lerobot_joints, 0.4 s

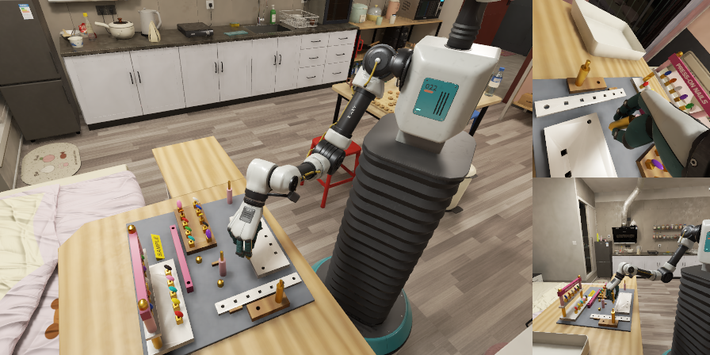R joints 22 10 90 16 -75 -10, 556 -278 95, 0 0 -100, 99 17 0, 12, tips 15 32 124, 24 58 125, 6 60 126, -10 42 56, -21 41 52. Torso joints 452. Base. Camera 1011 55 801, -66 -42 -62, -57 82 5
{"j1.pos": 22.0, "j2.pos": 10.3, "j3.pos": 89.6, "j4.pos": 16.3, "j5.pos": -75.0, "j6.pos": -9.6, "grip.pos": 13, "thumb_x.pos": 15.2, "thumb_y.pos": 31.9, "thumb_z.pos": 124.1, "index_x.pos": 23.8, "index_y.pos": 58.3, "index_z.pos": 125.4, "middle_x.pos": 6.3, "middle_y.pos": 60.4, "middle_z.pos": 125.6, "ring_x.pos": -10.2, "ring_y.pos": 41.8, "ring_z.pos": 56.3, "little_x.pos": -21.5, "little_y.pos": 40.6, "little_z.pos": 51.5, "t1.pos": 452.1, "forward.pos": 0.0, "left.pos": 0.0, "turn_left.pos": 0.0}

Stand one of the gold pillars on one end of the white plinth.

{"j1.pos": 6.4, "j2.pos": 29.7, "j3.pos": 103.3, "j4.pos": 29.5, "j5.pos": -71.1, "j6.pos": 2.5, "grip.pos": 0, "thumb_x.pos": 16.0, "thumb_y.pos": 42.6, "thumb_z.pos": 121.1, "index_x.pos": 22.6, "index_y.pos": 52.5, "index_z.pos": 123.5, "middle_x.pos": 6.1, "middle_y.pos": 54.7, "middle_z.pos": 123.4, "ring_x.pos": -10.3, "ring_y.pos": 42.8, "ring_z.pos": 55.8, "little_x.pos": -21.2, "little_y.pos": 41.0, "little_z.pos": 51.1, "t1.pos": 452.1, "forward.pos": 0.0, "left.pos": 0.0, "turn_left.pos": 0.0}
